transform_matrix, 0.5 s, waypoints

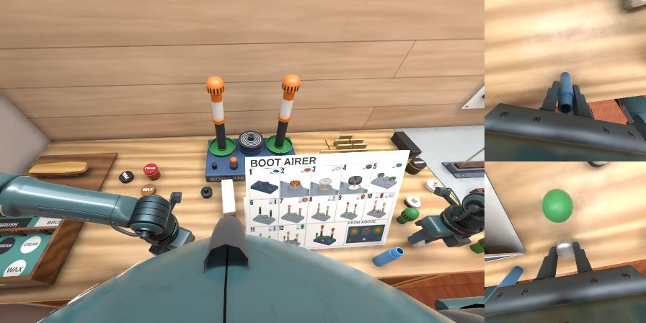R 271 -541 35, 1 1 -100, -1 -100 -1, 30. L 278 160 63, 0 1 -100, -39 -92 -1, 25. Base. Head -3 49. Camera 108 -5 615, 65 -4 -76, -6 -100 0
right matrix: 1.000 -0.011 0.007 0.271 -0.011 -1.000 0.009 -0.541 0.007 -0.009 -1.000 0.035; gripper: 0.030
left matrix: 0.920 -0.393 0.002 0.278 -0.393 -0.920 0.006 0.160 -0.001 -0.006 -1.000 0.063; gripper: 0.025
base: 0.000 0.000 0.000
head: -0.059 0.860

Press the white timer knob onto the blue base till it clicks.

right matrix: 1.000 0.011 0.012 0.279 0.011 -1.000 0.007 -0.525 0.012 -0.007 -1.000 0.151; gripper: 0.025
left matrix: 0.920 -0.393 0.002 0.278 -0.393 -0.920 0.006 0.161 0.000 -0.006 -1.000 0.063; gripper: 0.022
head: -0.060 0.859
